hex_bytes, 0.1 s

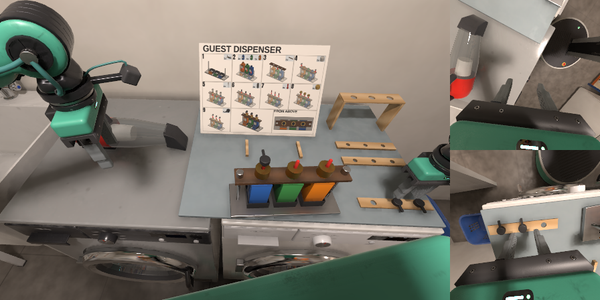R 475 487 271, -1 100 -1, -100 -1 -2, 38. L -233 318 273, 0 100 0, 22 0 -97, 54. Base. Camera 569, 0 76 65, 100 0 0

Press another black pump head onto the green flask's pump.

7FB7F38468017EF816A6D800800800800800800825800800800
